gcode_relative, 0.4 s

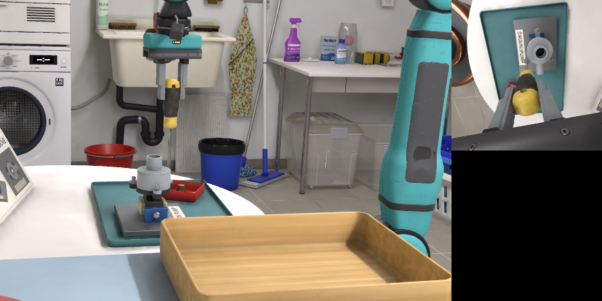R 560 -69 985, 0 0 -100, 99 11 0, 31. Camera 874 1430 1217, -27 -94 -22, -96 27 5

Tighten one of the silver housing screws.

G91 G1 X-1.9 Y-1.8 Z0.7 A0.0 B-0.4 C46.7 S22.9
